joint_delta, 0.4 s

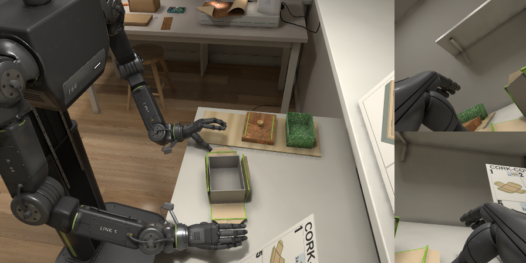R joints 0 12 -12 78 -35 18 80, 546 -133 842, 60 61 -52, 75 -21 62, 81, tips 12 -10 103, 17 88 105, 3 90 105, -11 90 102, -23 88 86. L joints -9 29 -47 92 -103 -67 137, 426 183 855, 91 4 -42, -39 -25 -88, 81, tips 13 11 103, 17 -88 105, 4 -90 105, -10 -90 102, -23 -85 87. Torso joints 809. Base. Camera 632 -608 1602, -25 71 -66, 95 30 -3

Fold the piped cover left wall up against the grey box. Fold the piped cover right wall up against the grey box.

R505503474532488477501500t500500500i500502499m500501500r500500500l500500500 L513501505534526543458500t500500500i500498500m500500500l500498499 B500500500
